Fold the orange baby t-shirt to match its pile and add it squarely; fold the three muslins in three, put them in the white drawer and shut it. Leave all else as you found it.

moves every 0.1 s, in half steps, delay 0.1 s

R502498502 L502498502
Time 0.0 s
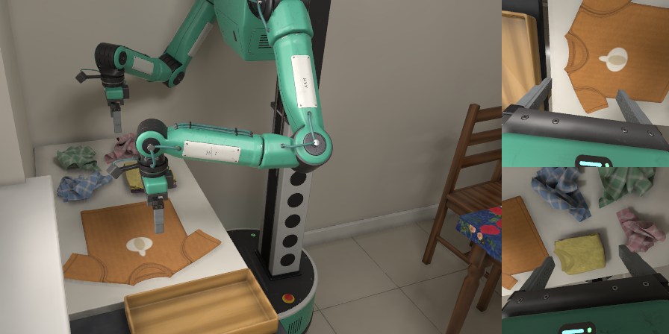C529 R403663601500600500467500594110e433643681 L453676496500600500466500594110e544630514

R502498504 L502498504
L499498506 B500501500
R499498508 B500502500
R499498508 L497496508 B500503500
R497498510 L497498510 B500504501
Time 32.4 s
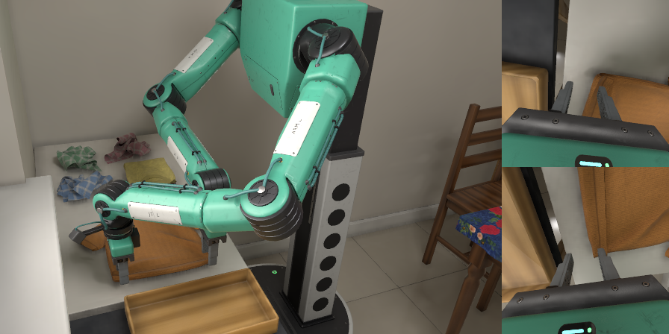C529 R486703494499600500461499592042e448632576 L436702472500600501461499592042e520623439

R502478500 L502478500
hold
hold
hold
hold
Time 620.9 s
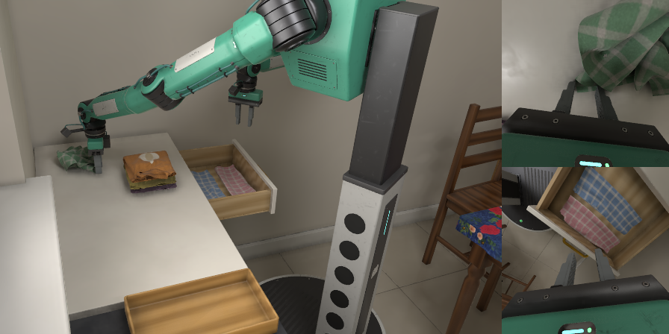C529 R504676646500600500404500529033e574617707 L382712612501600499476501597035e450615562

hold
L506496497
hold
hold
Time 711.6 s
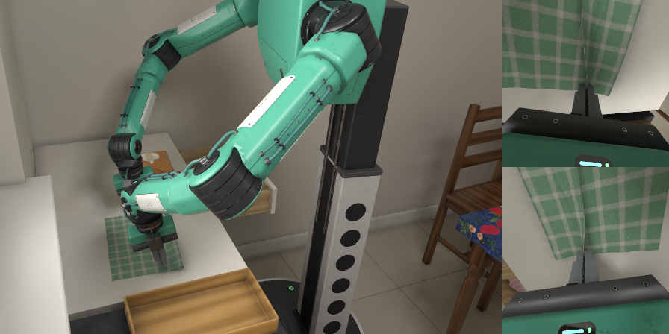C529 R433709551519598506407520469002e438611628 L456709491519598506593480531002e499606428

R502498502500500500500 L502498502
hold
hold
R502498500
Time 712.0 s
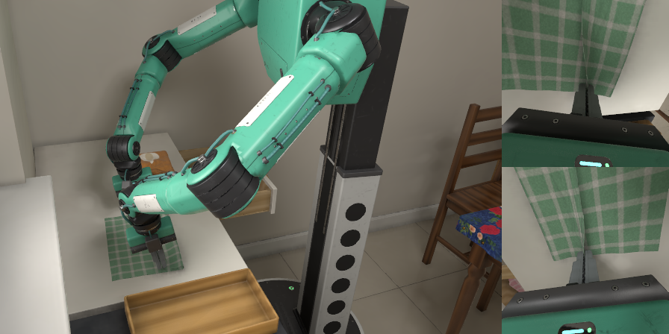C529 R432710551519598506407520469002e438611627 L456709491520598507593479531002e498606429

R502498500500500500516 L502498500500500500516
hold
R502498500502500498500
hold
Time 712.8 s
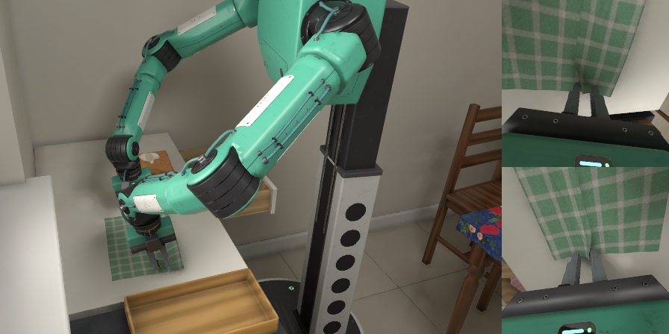C529 R432709551520598507407521470018e438611627 L456709491520598507593479531018e498606429

R500482500498500504504 L498480500497500506504
R500482500498500504500 L500480500
R500482502500500504500e494486503 L500478500498500504500
R500482502499500506500e492484503 L498478500499502506500
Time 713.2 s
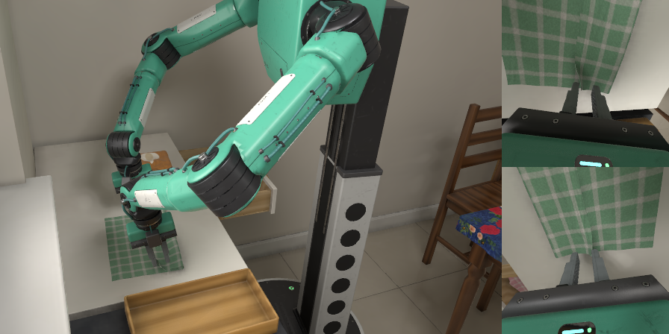C529 R432706551517598506407518469022e437610628 L456706491517598505593482531022e498604427

R488482497497500508507 L489480495499502508507
R469482488497500510500 L469484490497500510500
R454484483495500511505 L453484485495498511505
R448486482494500513500 L448486482494500513500
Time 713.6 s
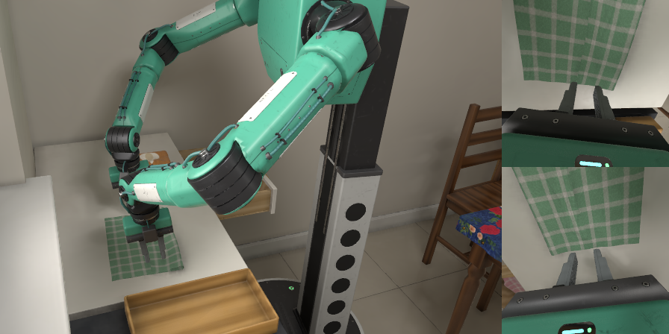C529 R427703549511599504406512469034e435607629 L451702489511599504594489531034e499602426

R453492485497500512500 L452494482497500512500
R463506486497500508500 L457508485497500508500
R471518487497500506500 L461520487497500506500
R475522489497500506500 L461524487499500506500e481508522
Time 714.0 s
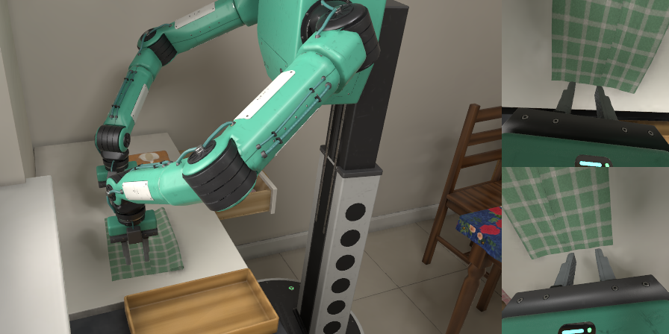C529 R418703546505600502405505469034e435606626 L441702485504600501595496531034e496601427

R473522491499500506500 L459524485499498506500
R475522489499500506500 L459522485497500506500
R481518490 L471518489498500504500
L487506494
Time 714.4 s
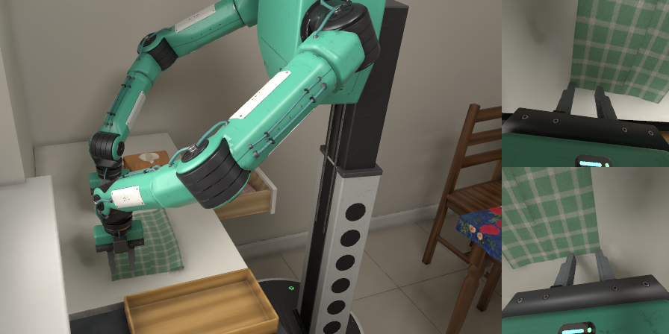C529 R412708543501600501405501469034e436608621 L432708482501600500595499531034e493603431

L498500500
hold
hold
R502506500498498502500 L502504500
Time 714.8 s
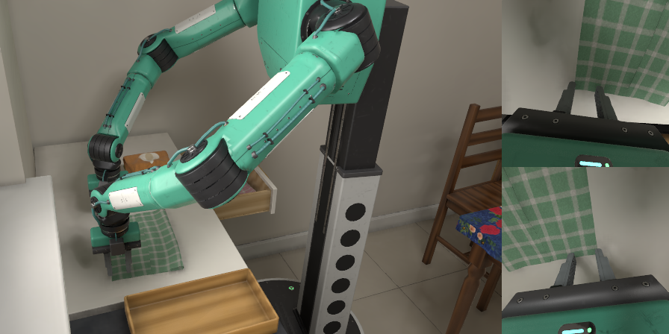C529 R412709543501600501405501469034e436609620 L431708482500600500595500532034e493603432

R502512500 L502512500
R502516500 L502516502
R502512500 L502514502500500502500
R502508500 L500508502
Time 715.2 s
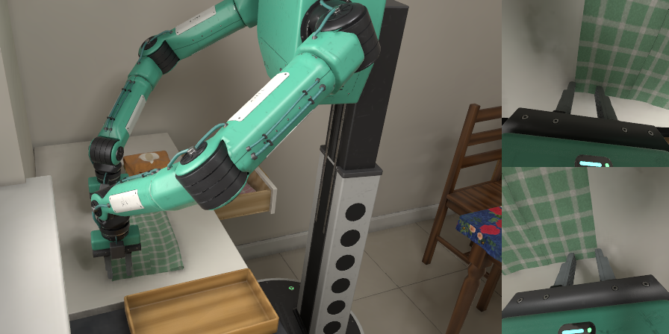C529 R412711543500600500405500468034e437610620 L431711482500600500595500532034e493605433

hold
hold
hold
R502500500 L502500500
R502502500 L502502500
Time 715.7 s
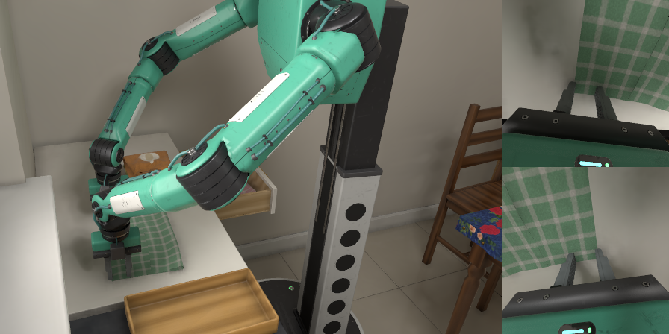C529 R412712543500600500405500468034e437611619 L431712482499600500595501532033e493605434

R502504502
R502506502
L502504502
R502504502
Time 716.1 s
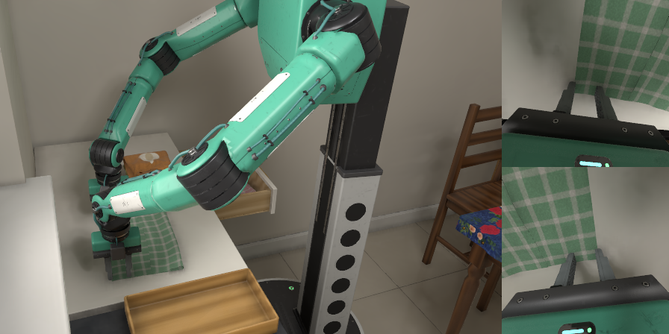C529 R412712543500600500405500468034e437611619 L431712482499600500595501532033e493606434

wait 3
L502502500
R502504502498500502494 L502502500500500500494
hold
R502504502500500500500
L502504502
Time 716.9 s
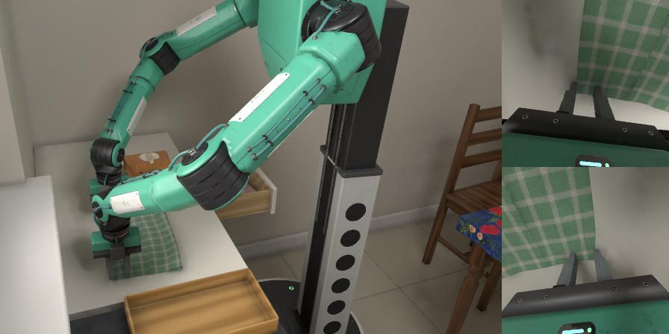C529 R412712543500600499405499468028e437611619 L431712482499600500595501532028e493606434

R502504502500500500496 L502504502500500500496
hold
hold
hold
R502504502500500502495 L504502500500500498495
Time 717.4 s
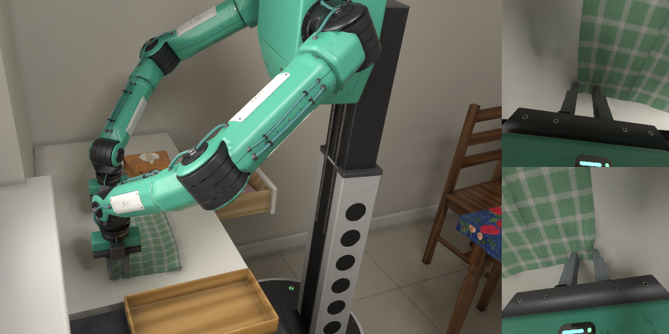C529 R412712543500600499405500468024e437611619 L431712482499600500595501532024e493606434

hold
R502504502500500500500 L502504502500500500500
hold
R502504502500500500496 L502504500500500500495
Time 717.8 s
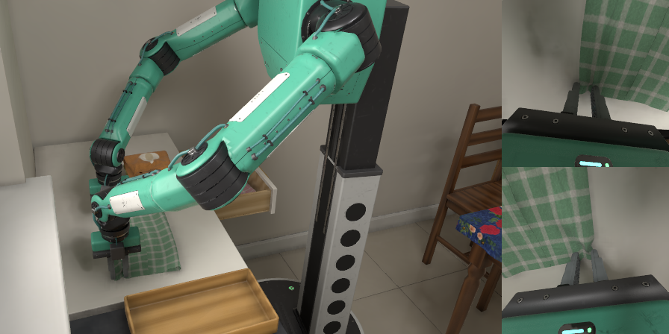C529 R412712543500600499405499468019e437611619 L431712482500600500595500532019e493606434

hold
hold
hold
R500506502500500500495 L504502500500500500496
hold
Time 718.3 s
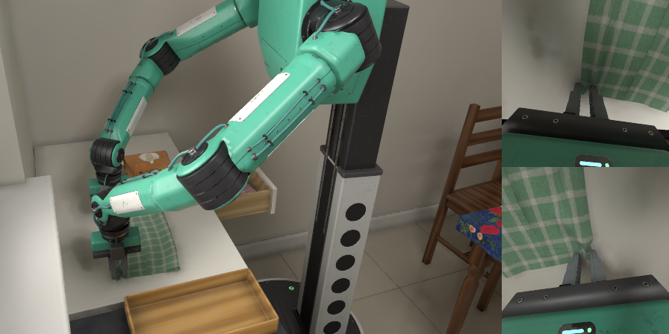C529 R412712543500600499405500468016e437611619 L431712482500600500595501532014e493606434

R502504502 L502504502
hold
R502504502500500502497 L502504502500500500497
hold
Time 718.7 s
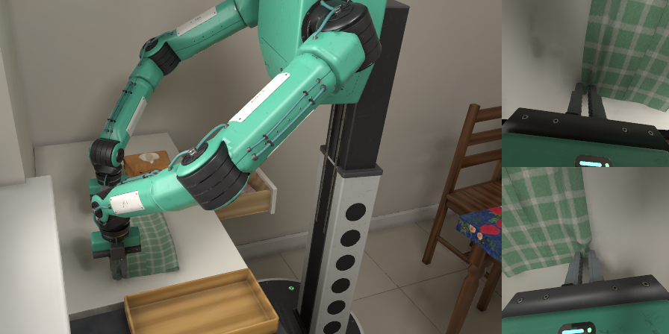C529 R412712543500600499405500468006e437611619 L431712482499600500595501532006e493606434

L502504500
hold
R500504502500500500495 L502502500500500500495
hold
L502504500
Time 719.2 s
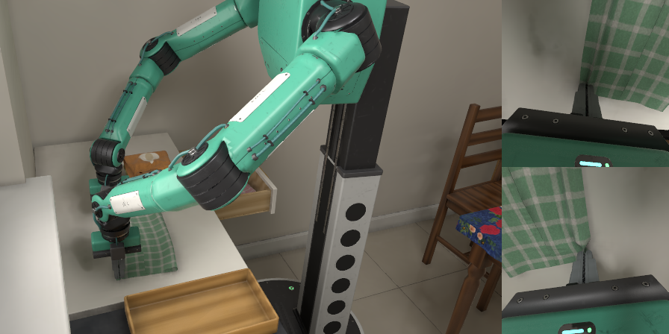C529 R412712543499600499405499468001e437611619 L431712482499600500595501532001e493606434

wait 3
R502506502
hold
R502504502
hold
hold
R504498504500502504500 L506498501498500504500
R507492505499502508500 L508492503497500508500
R509486505497502510500 L510486503497500512500
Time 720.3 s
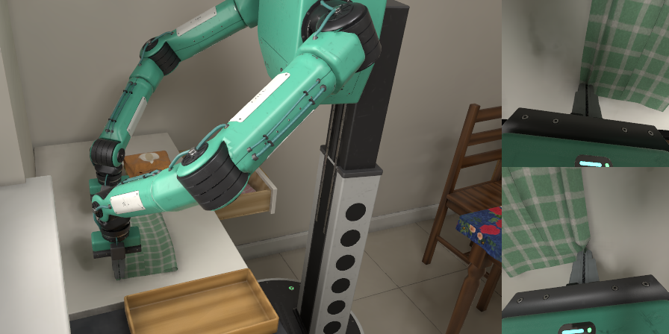C529 R412712543499600499405498468001e437611620 L431712482499600499595501532001e493606433

R512480503497500512500 L512482503495500511500
R515480506497500512500 L516482504495500511500
R517484508496500514500 L519482508494500513500
R519486508494500513500 L521484507496500514500
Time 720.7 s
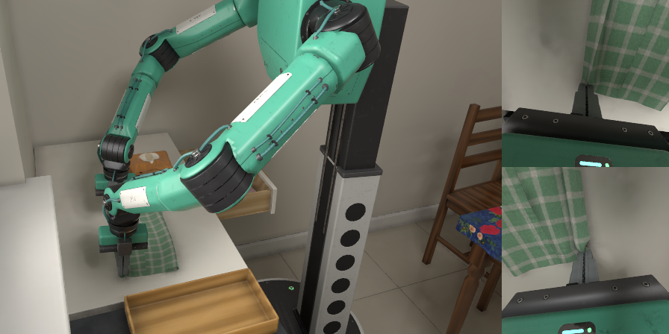C529 R414709543491600497406490469001e437610624 L433709483491599496594510531001e496604430

R519484508494500513500 L521484509496500514500
R519484506494500513500 L521484507494500513500
R519484506496500514500 L521484507494500513500
R521488509497500512500 L521488509496500514500
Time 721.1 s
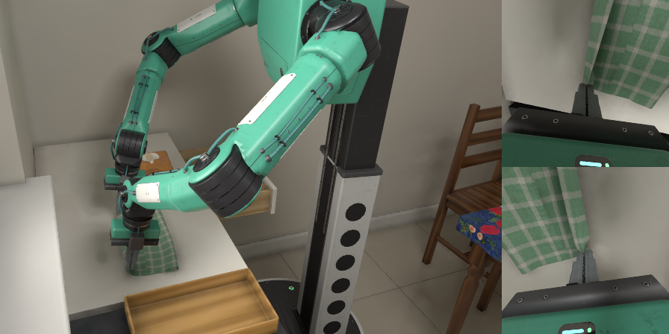C529 R418706545481598494407480469001e437609630 L437705484481598493593521531001e499604426

R521492509495500511500 L523494509497500512500
R521496509494500513500e505504513 L523496509495500511500
R521496507496500514500 L523494509495500511500e508504497
R521494507497500512500 L523494509496500514500
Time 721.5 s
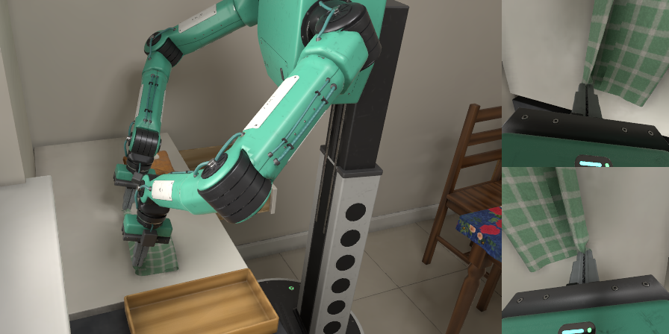C529 R422704546472596491409470470001e438610634 L442704485472596490591530530001e503605424

R521494507495500511500 L523496507497500512500
R521498509495500509500 L523500507497500510500
R521504509497500510500 L519502508497500510500
R519506506497500508500 L519506508497500508500
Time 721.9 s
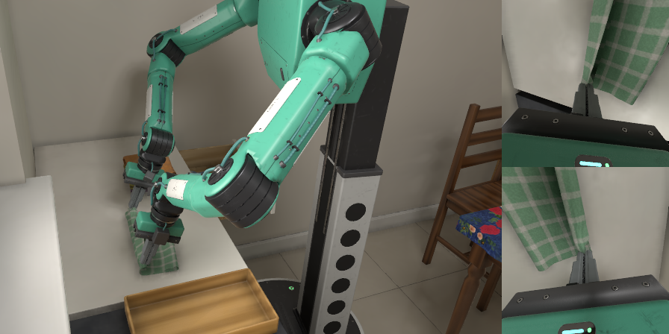C529 R426704547464593488412462471001e440612637 L446703487464593488588538529001e506607423

R519506506497500508500 L521506509497500508500
R519506506497500508500 L519504506497500508500
R519506506497500508500 L519506506497500508500
R517510508499500506500 L519510506497500506500
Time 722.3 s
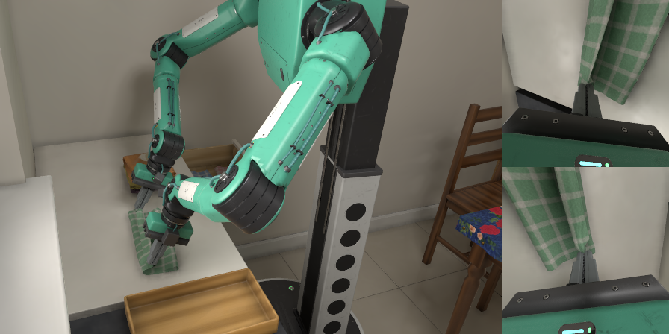C529 R430705549459590486414457472001e442614638 L450705488459590486586543528001e509610424

R519514508500500504500 L519514508
R517514506 L519516508500500502500
R515514506498500502510 L515514506500500504510
R508508503500500502507 L510506503500500502507
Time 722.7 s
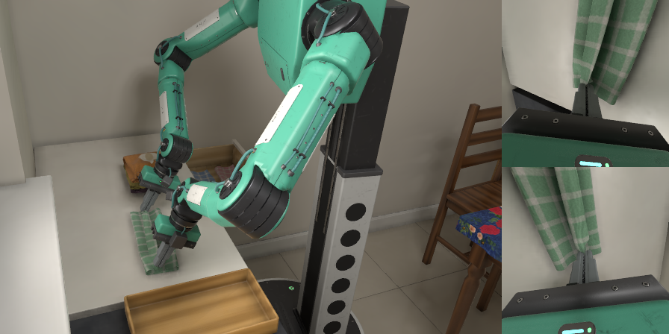C529 R433708550456589486416454472001e444617639 L454708490456589485584546528001e511612424

R502500500500500502508 L502498500500500500504
R494494497 L494494499
R494494499500500500515 L494496499500500500511
R494494499 L494496499
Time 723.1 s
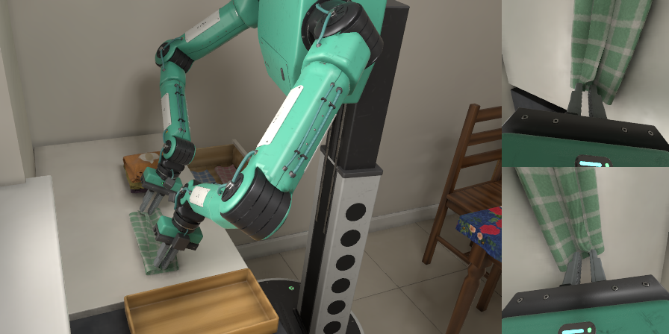C529 R434709550455588485416453472015e445618639 L454708490456588485584547528011e512613425

R496494500500500500507 L496494498500500500519
R496494500 L496494498
R496494500500500498505 L496494500500500500505
R498494500503500488500e485484490 L498494500503500490500e482484498
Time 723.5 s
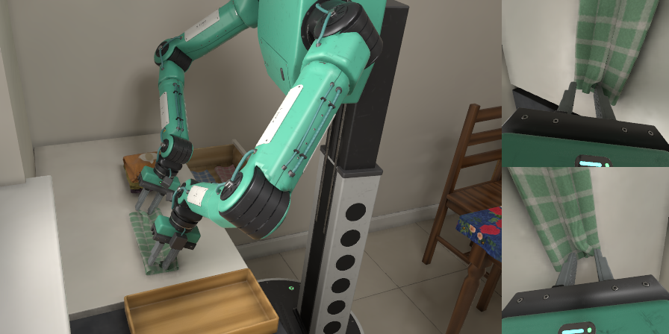C529 R433708550456588486416453472030e444617639 L453708489456589485584547528030e511612424

R502492502507500479506 L502490500507500479505
R502490502509500475500 L502488500509500473500
R504488502511500473505 L504488502509500473506
R506486501509500473500 L506488503509500473500
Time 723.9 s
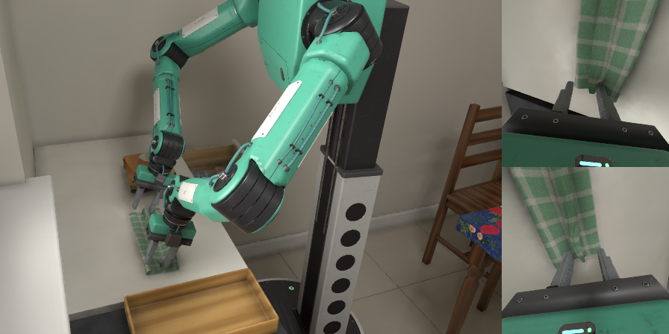C529 R432707550467594489411465470041e441613638 L453706489467594489589535530040e508608423

R508488501509500473503 L505488505509500473503
R510492499509500473500 L505490509509500471500
R513496495511500471504 L506494515509500471504
R513496491511500471500 L506496517509500471500
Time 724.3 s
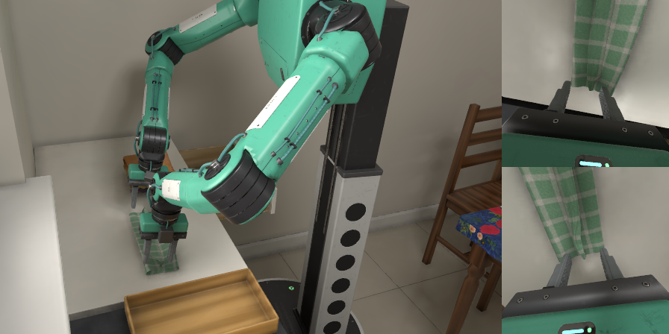C529 R434705549486599496406486469049e438610635 L454704490487599495594514531049e504604424

R515496490509500471503 L506496517509500471503
R515496492509500471500 L506496517509500471500
R515496492509500471504 L506494515509500471504
R515496492511500471500e496502461 L506494517509500471500
